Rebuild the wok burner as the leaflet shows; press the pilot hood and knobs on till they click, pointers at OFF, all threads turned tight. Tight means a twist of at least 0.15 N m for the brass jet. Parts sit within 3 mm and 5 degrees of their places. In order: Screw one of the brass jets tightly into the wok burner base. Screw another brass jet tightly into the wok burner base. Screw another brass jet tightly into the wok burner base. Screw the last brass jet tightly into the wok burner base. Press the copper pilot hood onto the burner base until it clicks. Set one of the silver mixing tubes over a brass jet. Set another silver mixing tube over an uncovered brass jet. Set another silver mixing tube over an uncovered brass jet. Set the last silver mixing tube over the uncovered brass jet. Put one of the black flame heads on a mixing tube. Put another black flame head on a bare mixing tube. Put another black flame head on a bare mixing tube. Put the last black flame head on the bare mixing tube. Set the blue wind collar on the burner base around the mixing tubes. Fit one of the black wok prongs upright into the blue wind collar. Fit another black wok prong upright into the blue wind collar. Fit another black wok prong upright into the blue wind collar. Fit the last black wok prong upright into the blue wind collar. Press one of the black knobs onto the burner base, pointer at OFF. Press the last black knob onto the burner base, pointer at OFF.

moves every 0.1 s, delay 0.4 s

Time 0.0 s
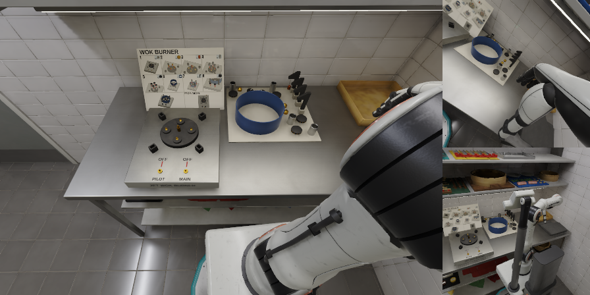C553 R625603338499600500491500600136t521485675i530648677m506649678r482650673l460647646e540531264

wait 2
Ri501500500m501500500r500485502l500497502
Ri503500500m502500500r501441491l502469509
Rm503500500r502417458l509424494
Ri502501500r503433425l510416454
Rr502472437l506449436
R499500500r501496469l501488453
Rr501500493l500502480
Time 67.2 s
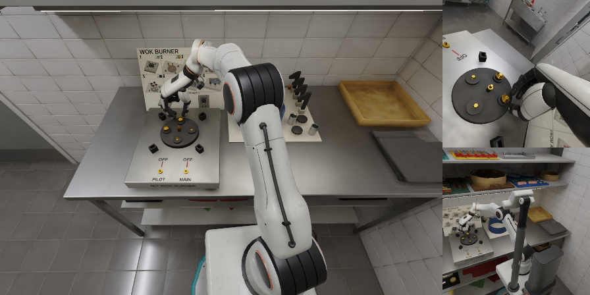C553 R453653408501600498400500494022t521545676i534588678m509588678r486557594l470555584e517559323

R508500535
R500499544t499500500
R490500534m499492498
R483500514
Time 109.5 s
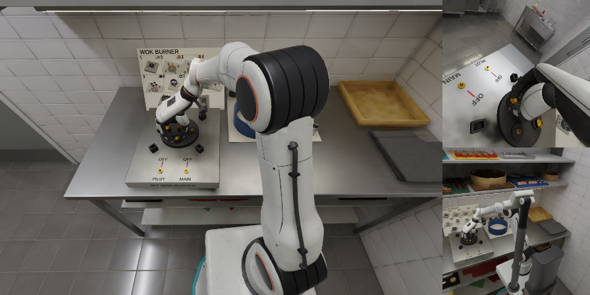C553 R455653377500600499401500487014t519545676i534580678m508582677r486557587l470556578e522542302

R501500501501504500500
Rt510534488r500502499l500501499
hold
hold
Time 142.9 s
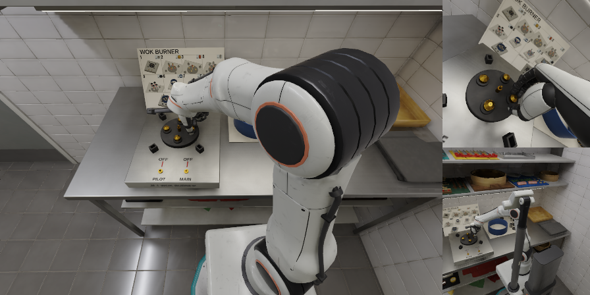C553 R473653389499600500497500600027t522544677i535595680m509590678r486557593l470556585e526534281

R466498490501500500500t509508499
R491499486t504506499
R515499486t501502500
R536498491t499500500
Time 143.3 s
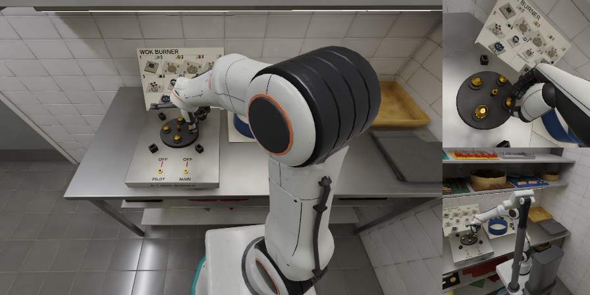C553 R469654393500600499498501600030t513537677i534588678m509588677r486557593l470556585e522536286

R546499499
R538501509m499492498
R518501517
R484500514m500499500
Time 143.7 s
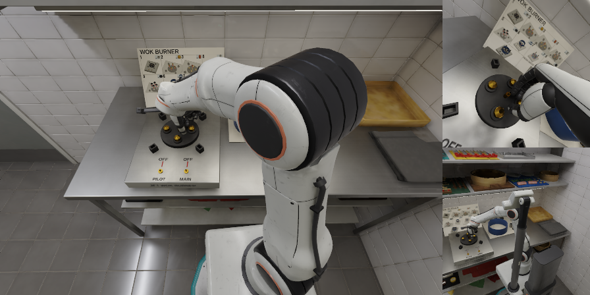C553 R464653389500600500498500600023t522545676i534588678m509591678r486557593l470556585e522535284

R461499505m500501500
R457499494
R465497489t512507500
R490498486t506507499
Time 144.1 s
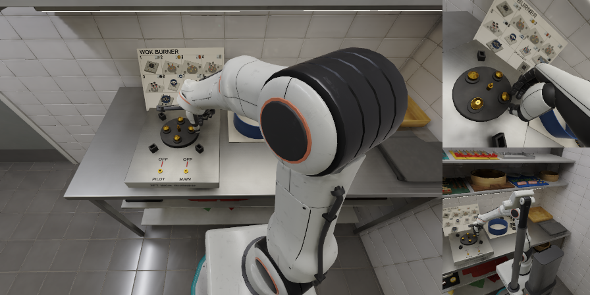C553 R476653392499600499498501600023t521545676i534589678m509588678r486557593l470556585e526534283

R515500486t501501500
R537499492
R547499499
R537501509m499492498
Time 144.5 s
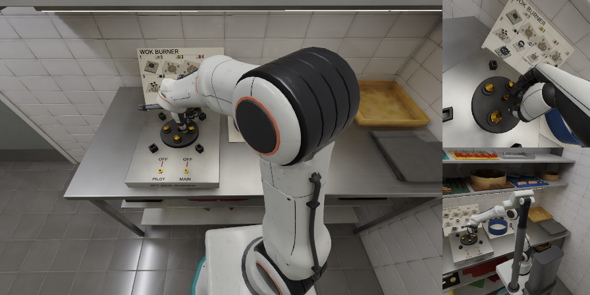C553 R461653392500600499498501600024t521543677i534588678m509589678r486557593l470556585e520536287

R517501516m500497499
R489500511m500499500
R472499500m500501500
R479499493
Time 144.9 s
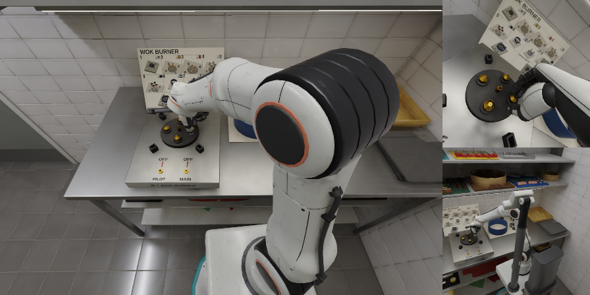C553 R473653389500600500497500600027t522545677i535595680m509591678r486557593l470556585e526534281

R494497494
Rt504505499
R502499499t502504499
Rt501504499
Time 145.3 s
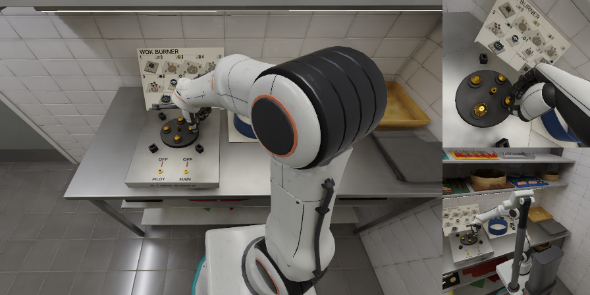C553 R471654393500600499498501600026t517542677i534588678m509588678r486557593l470556585e523535285

hold
Rt500502500i500497500m500497500
R501500499t500501500i500495500m500495500
R500501499t500501500i500495500m500495500
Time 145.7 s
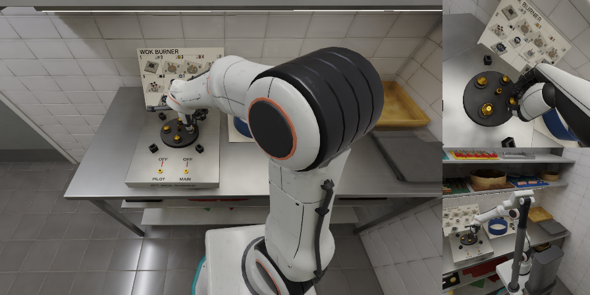C553 R470653391500600499498501600024t522543677i534588678m509589678r486557593l470556585e523535285

R500501499i500494500m500495500
Ri500494500m500495500
Rt500508498i499497499m500498499l500500499
Rt502522494i498492496m500494496r499500497l501500497
R501501498499502500500t503534488i497487494m499488493r500500496l501500496
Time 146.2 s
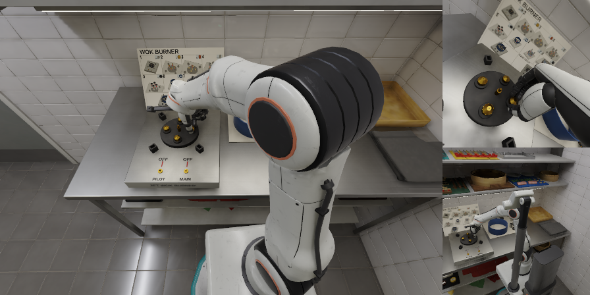C553 R469654391500600500498500600020t522543677i534584678m509584678r486557593l470556585e523535285

R502500499500506500500t504535487i497484493m499486493r500500496l501501496
R502500500500510500500t504534487m499485493r500500496l501501496
R502500500500514500500i496484494r500500496l501501497
R502500500500516500500r500501496l500501497
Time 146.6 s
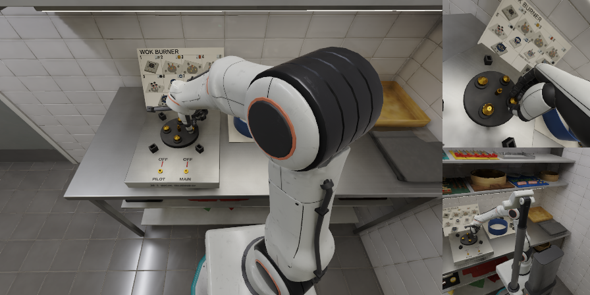C553 R469654391500600499498501600016t521545677i534582678m509582677r486557592l470556583e523535285

R502500500500516500500r500501496l500501497
R503500499500516500500
R503500499500516500500t508534487r499501496l500501497
R503500499499513499500
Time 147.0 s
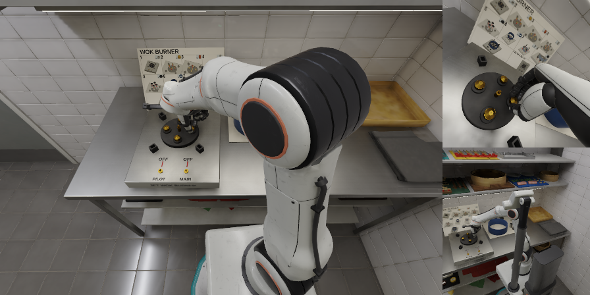C553 R469654391500600500515500599014t519546676i534581678m508583677r486557586l470557578e522536286

R503500499499508499500
Rt510534488m499483493r500502498l500501498
R503500499499502500500
hold
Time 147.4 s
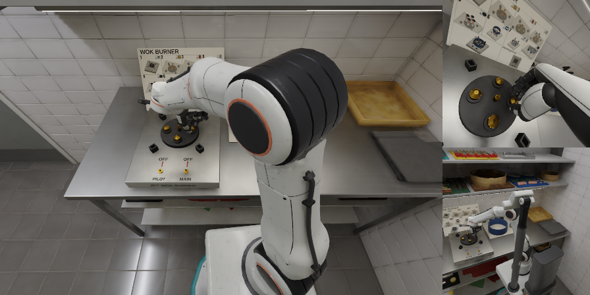C553 R469654391499600500537500593015t517546676i533581678m508583677r486558582l469559574e518537288

Rt511534487r499501500
hold
R503500499500504500500
R503500499500508500500t512534487i497484494
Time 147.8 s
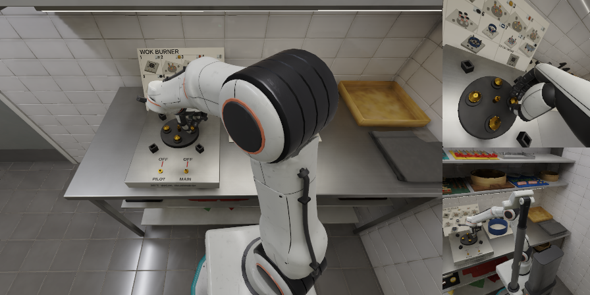C553 R469654391500600500541500591014t517546676i534581678m508583677r486560579l469560572e517538289

R503500499500513500500
R502500499499517500500
R501500500499518500500
R502500500499518500500
R502500500499514500500t514534487i495483493m500486493
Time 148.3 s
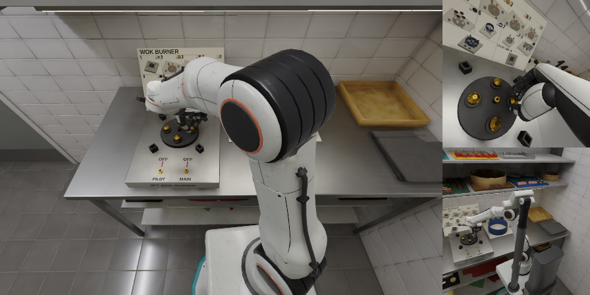C553 R470654391500600500546500589014t518546676i534581678m508582677r485561580l469560572e516538289

R502500500499510500500
R502500499500506500500
hold
hold
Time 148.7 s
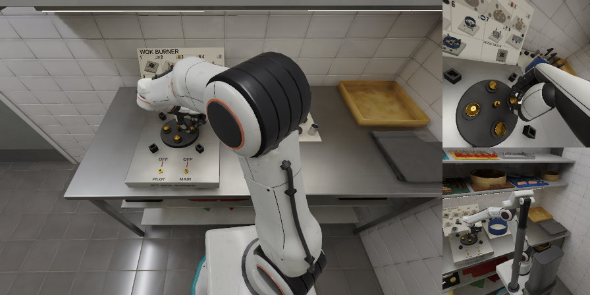C553 R470654391500600500566500575013t517547676i535581678m508581677r485561580l469560572e511541293

Rt512526492i496487495m500489495
Rt504509498i499495499m500496499
Rt500499500i500501500m500501500
Rt500499500i500501500m500501500
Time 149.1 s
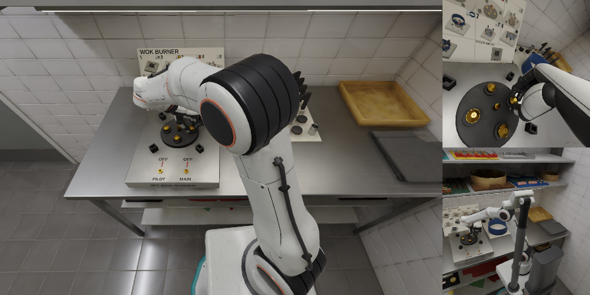C553 R470654391500600500572500569013t517546676i535581678m508581677r485561580l469560572e510542295

R501500499t501499500i500502500m500502500
Rt501499499i500502499m500503500
Rt502496499i500507499m500507500r500499502l500499502
Rt504492500i500512500m500513501r501496505l501496504
Rt504494501i499509501m500513502r500498508l502495506
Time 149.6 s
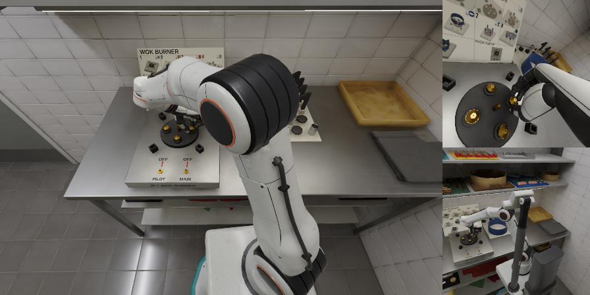C553 R470654391500600500573500569018t516544676i535583678m508582677r485561580l469560572e510542295

Rt502499501m501507501r500499506l501499505
Rt501502500i499500500m501500500r500500503l501500504
R501497499t501502500m500498500r500500503l500500503
R501496500m500498500r500500503
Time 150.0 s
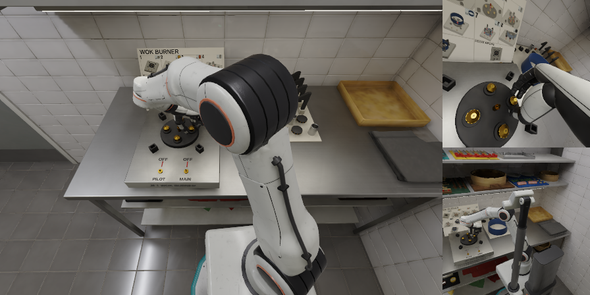C553 R470654391500600500573500569034t519538676i535593678m508593677r486558583l469557575e510542295

Rr500500503l500500503
Rr500500503
Rr500500503l501500503
hold
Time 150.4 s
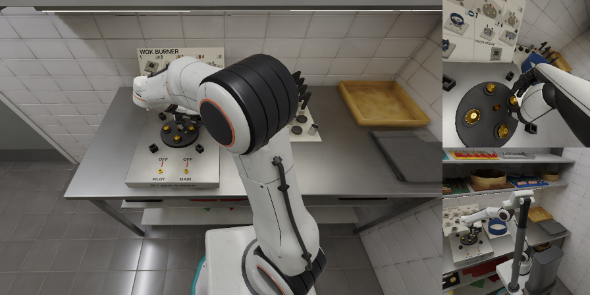C553 R470653391500600500573500569035t521538676i534594678m509595678r486557589l469556581e510542295

hold
hold
R502493499t500494500i500506500m500506500
R503487501500499500500t500489500i500511500m500511500
R506481510502494503500t500484500i500516500m500515500
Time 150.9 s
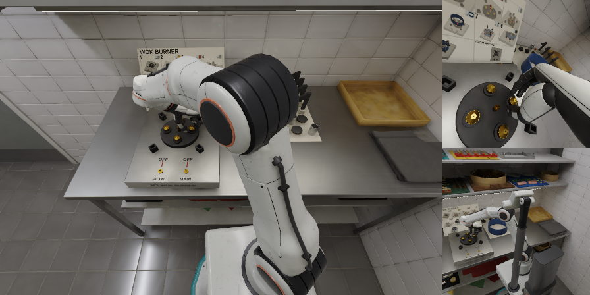C553 R470653391500600500573500569035t521538676i534594678m509595678r486557594l470555585e510542295

R510478520504489505500t500483500i500517500m500516500
R515477528506486507500t500483500i500517500m500517500
R518478533507483509500t500483500i500516500m500517500
R519480535507481511500t500483500i500516500m500517500
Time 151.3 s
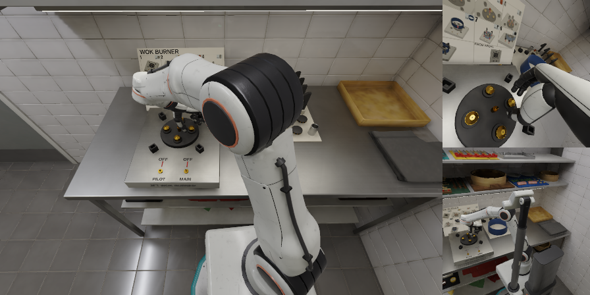C553 R470650392499600500571500570052t521530677i534603678m509603678r486557594l470555585e511541294

R518480535507482511500t500485500i500514500m500514500
R517481532506484510500
R515484528505487509500
R513489523504490508500
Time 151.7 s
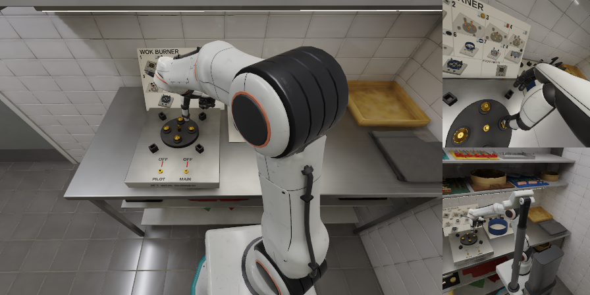C553 R475641405487599506553502585097t521508677i534626678m509626678r486557594l470555585e519537290

R510494518503492506500
R507500512503495504500
R504505505
R502505500501500501500
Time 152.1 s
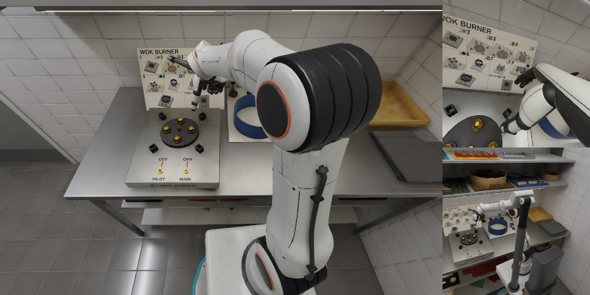C553 R480634419472596507532502595120t521496677i534637678m509637678r486557594l470555585e526536290

hold
hold
hold
hold
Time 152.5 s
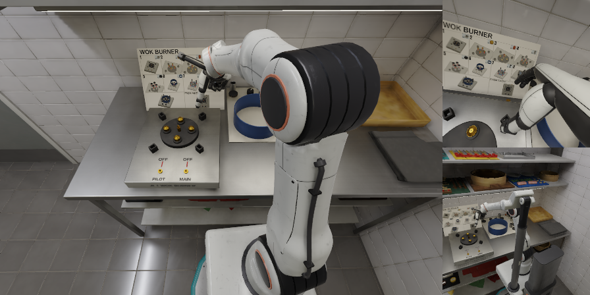C553 R482635423467594507526502597120t521496677i534637678m509637678r486557594l470555585e528537293

Rt500499500i498502500m499492499
R501499499t500495500i494506500m498461488
Rt501492499i491509499m498434458
Rt501491499i491508498m500442437
Ri494504498m501471451
Rm501493479
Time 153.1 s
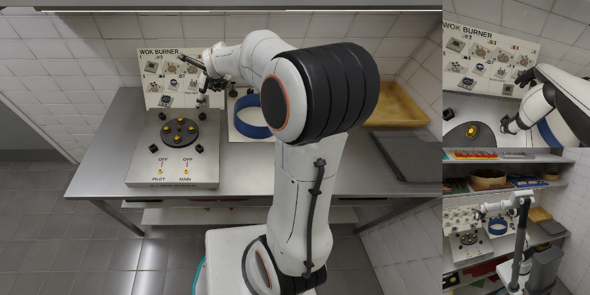C553 R482635423467594508526501597119t521495677i533638678m509634678r486557594l470555585e528537293

Rm501498491
Rm501500493
hold
Rm500500498 B500497500
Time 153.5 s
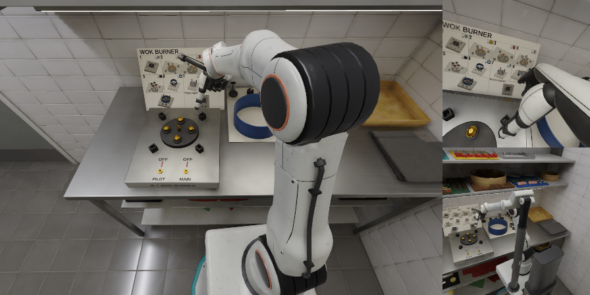C553 R482635423467594508526501597099t522485675i523647677m508563616r486557594l470555585e528537293

B500490500
B500480500
B500470500
B499461500
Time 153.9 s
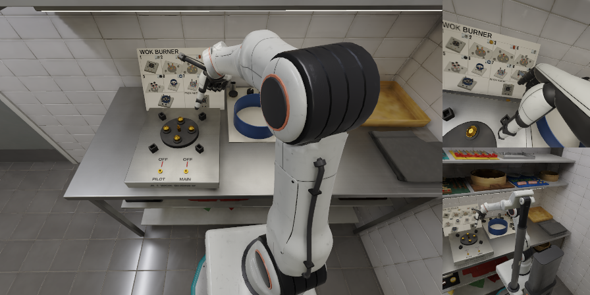C553 R482635423467594508526501597097t522485675i522643678m509562606r486557594l470555585e528537293

B499453500
B499446501
B500440501
B500436500
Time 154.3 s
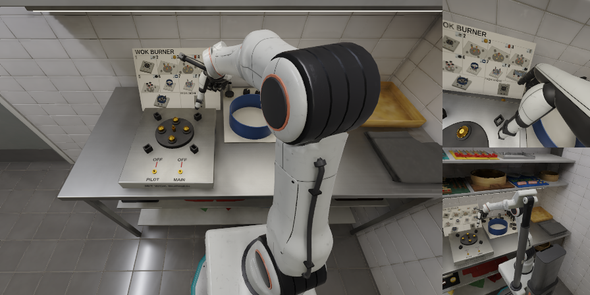C553 R483635423467594508526501597097t522484675i522643678m509562605r486557594l470555585e529537293

B499433500
B499432500
B499432500
B499434500
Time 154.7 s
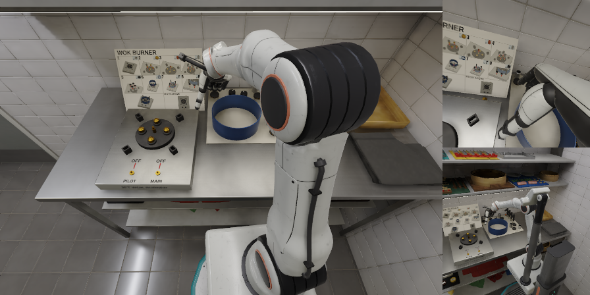C553 R483635423467594508526501597097t522484675i522643678m509562605r486557594l470555585e528537293

B499437501
B500441501
B500447500
B500455500
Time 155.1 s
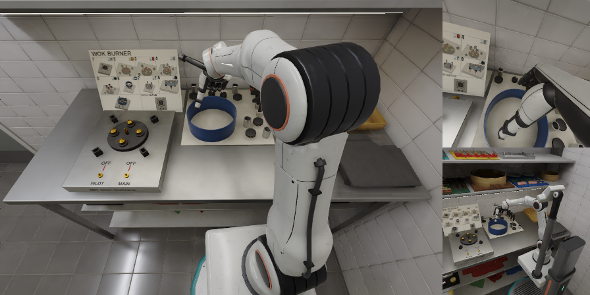C553 R482635423467594508526501597097t522484675i522643678m509562605r486557594l470555585e528537293

B499463500
B499473500
B500482500
B500491500
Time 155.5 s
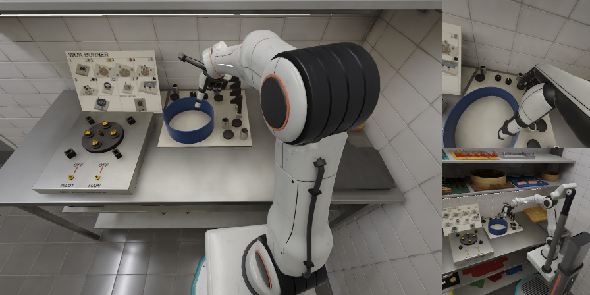C553 R482635423467594508526501597097t522484675i522643678m509562605r486557594l470555585e527537293

hold
hold
hold
hold
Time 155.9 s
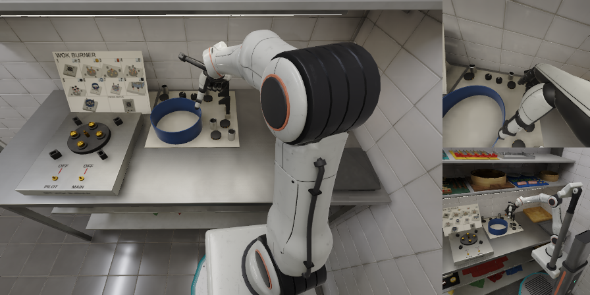C553 R482635423466594508526501597097t522484675i522643678m509562605r486557594l470555585e527537293

hold
hold
hold
hold
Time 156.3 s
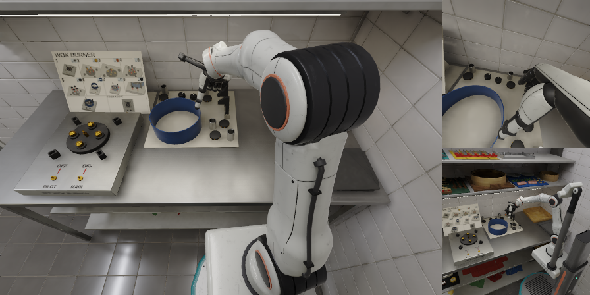C553 R482635423467594508526501597097t522484675i522643678m509562605r486557594l470555585e528537293

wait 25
R504499505500499501500t500509501i500497500
R507498513501497502500t500514501i500492500
R511498521501496503500t500515501i500492500
R513498525501495504500t500511500i500493498
R515498528501495505500t499506500i499499499
R516497531502495506500i499496500
R517497535502494507500t500506501i500494501m500500499r500500499l500500499
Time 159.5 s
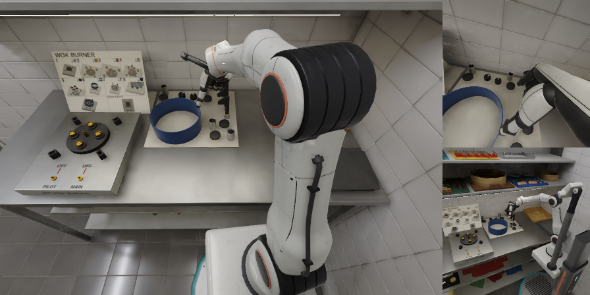C553 R484635426466594507524501597085t522494677i522637680m509562605r486557594l470555585e528538296

R519497538502493507500t500501500i500498500m500501500r500499500l501500500
R521497540502492507500t500504500i500498500m500500499
R524496539502492508500t500508500i500493500m500500496r500500497l500501497
R528496534501492510500t500498500i500501500m500500501r500501500l499500500
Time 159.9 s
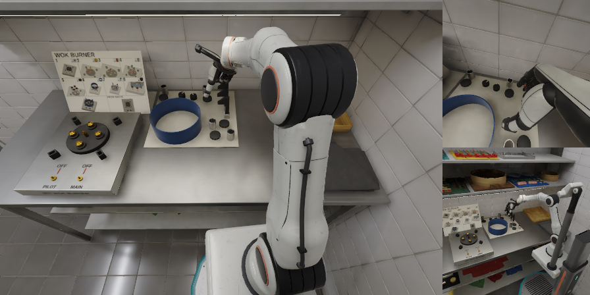C553 R489635438459591505516502599071t521504677i521631678m509562605r486557594l470555585e530543306

R531497527501491510500m500500502r500500501l500500501
R534497520501490510500
R534497514501490511500
R532499510500492510500
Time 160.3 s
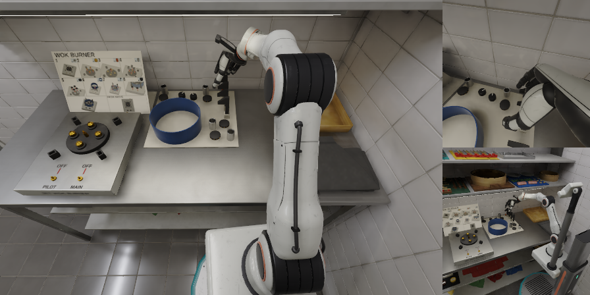C553 R497634455450587500503502600062t521510677i521625678m509562604r486557593l470556584e536554322

R528504507499493508500t500499500
R523510505499493507500
R519520503499494506500
R513536501499496505500
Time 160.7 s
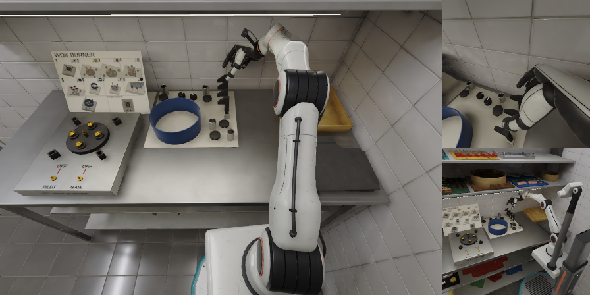C553 R509632464439579492488501599068t521506677i521628678m509562605r486557594l470556585e546570335

R507549500
R502553499500500502500
R500547499
R500534499
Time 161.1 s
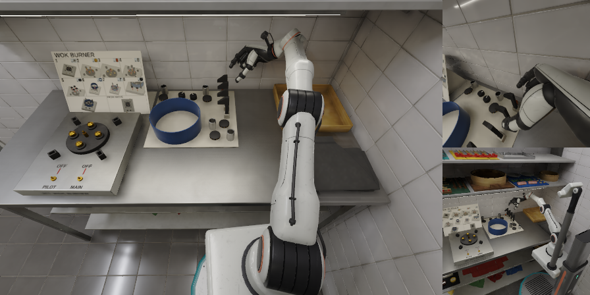C553 R520636467433573484477500597069t521505677i521628678m509562605r486557594l470556585e554590344

R500521499
R500508499
R500502498
hold
